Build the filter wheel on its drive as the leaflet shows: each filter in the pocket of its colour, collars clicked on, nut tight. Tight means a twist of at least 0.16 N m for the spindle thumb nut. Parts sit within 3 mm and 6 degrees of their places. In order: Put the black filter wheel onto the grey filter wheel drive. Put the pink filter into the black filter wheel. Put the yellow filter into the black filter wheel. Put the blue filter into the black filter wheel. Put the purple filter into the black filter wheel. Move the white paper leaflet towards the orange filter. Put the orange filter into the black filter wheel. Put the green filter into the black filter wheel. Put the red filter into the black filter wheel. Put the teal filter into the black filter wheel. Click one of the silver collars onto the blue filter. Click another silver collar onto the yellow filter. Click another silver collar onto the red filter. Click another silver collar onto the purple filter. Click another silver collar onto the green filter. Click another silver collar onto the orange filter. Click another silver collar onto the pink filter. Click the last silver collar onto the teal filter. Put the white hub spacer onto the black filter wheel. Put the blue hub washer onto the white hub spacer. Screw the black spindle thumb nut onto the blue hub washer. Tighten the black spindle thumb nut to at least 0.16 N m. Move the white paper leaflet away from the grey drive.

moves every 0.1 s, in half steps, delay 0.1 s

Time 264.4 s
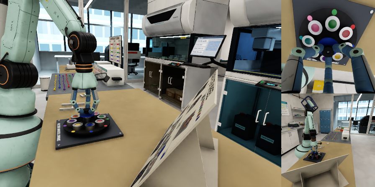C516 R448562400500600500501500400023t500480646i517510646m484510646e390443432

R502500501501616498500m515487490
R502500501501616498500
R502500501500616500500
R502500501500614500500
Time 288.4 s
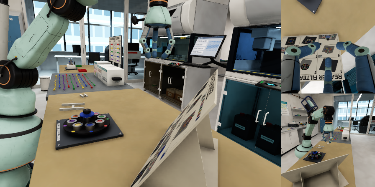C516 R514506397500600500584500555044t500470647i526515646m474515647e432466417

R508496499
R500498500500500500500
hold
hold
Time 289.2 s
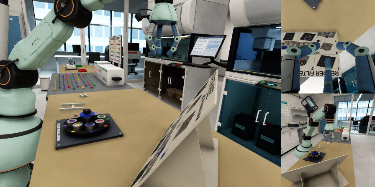C516 R517504395500600500582500557044t500470647i526515646m474515647e438472415

B495478499
B494475499
B493472500
B492468500
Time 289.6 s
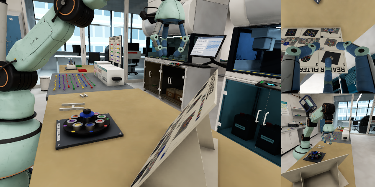C516 R522505386500600500582500557044t500470647i526515646m474515647e442472406

B491466499
B491464499
B491464499
B491464499
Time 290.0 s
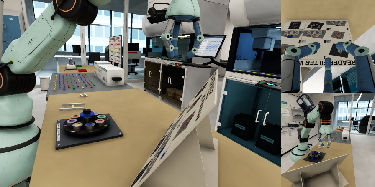C516 R529505371500600500582500557044t500470647i526515646m474515647e448472392

B491465499
B491466499
B492468499
B493471499
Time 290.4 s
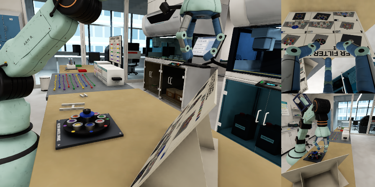C516 R535505356500600500583500556044t500470647i526515646m474515647e455472378

B494475499
B495479500
B496483500
B497488500
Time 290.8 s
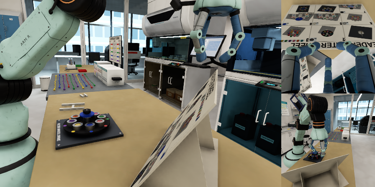C516 R540505346500600500583500556044t500470647i526515646m474515647e461472367

B498493500
hold
hold
hold
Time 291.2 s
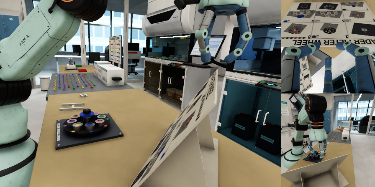C516 R541505344500600500583500556044t500470647i526515646m474515647e462472363

hold
hold
R500518500t500502499m501499499
R502538501t500505498i495497498m506496498
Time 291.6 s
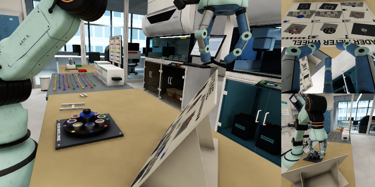C516 R541505344500600500583500556044t500470647i526515646m474515647e462472364

R503550503500498500500t500503500i497498500m503498500
R504554501t500503499i496498499m504497499
R503546500t500500501i499500501m499500501
R500532500t500504499i496498499m505497498
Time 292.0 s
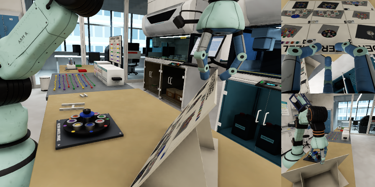C516 R542516344499600500582500557035t500475646i522513646m479512646e459469366

R498516499t500498501i501501501m499501501
R500504500t500499501i501500501
R500500500t500498501
Rt500505500i497498500m503498500
Ri496498500
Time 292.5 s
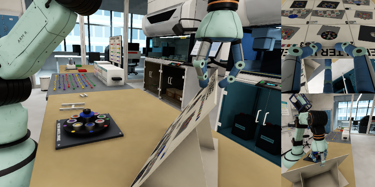C516 R542519344500600500582500557036t500474647i522513647m478513647e459468366

Rt500505500i496498500m504498500
Rt500505500i496498500m504498500
Rt500505500i496497500m504498500
Rt500505500i496497500m504498500
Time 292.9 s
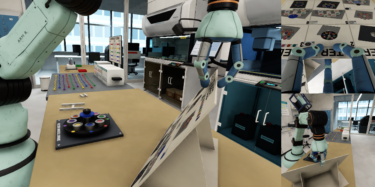C516 R542519344500600500582500557025t500480647i518511647m482510646e458468366

Rt500505500i496497500m504498500
Rt500505500i495498500m504498500
Rt500505500i495498500m504497500
Rt500505500i495498500m500499500
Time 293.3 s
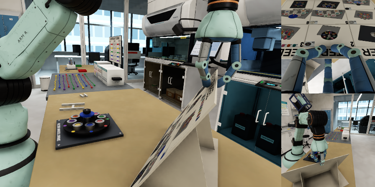C516 R542519344500600500582500557014t500487647i513507647m486508647e458468366

Rt500505500i495497500
Rt500505500i495497500
Rt500505499i494497499m500500499
Rt500503499i496498498m504498498
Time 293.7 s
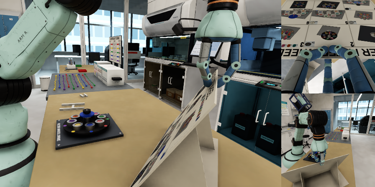C516 R542519344500600500582500557007t500492647i509505647m486508647e458468366

Rt500507496i491495494m511494495
Rt500511493i485492489m517491491
R499498502t500509495i488494492m513492493
R490494505t500508495
R477486511
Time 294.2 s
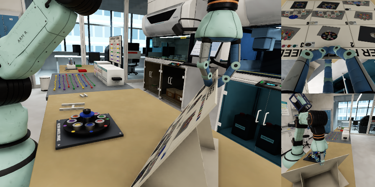C516 R541519344499600500582500557003t500495646i507503646m487508647e458468366

R459478520
R446472525
R434470530
R430472531t500509495i487493492m513493493
